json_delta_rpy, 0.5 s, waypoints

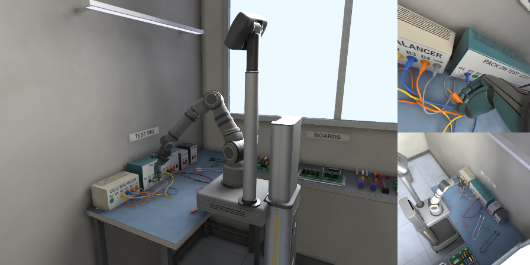R 468 89 91, -14 25 -96, 83 -50 -26, 6, tips 13 30 104, 17 51 105, 3 48 105. Base. Camera -374 1068 625, 50 -84 -22, -86 -51 -2

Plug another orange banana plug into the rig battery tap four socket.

{"arm": {"position": {"x": 34.1, "y": -82.8, "z": -13.4}, "rotation": {"roll": -2.5, "pitch": -5.3, "yaw": -35.0}, "grip": 0.00, "thumb": {"thumb_x": 0.9, "thumb_y": 13.2, "thumb_z": -5.0}, "index": {"index_x": -0.3, "index_y": -8.3, "index_z": -3.0}, "middle": {"middle_x": 0.0, "middle_y": -6.0, "middle_z": -2.7}}, "base": {"forward": -0.1, "left": 0.0, "turn_left": 0.0}}
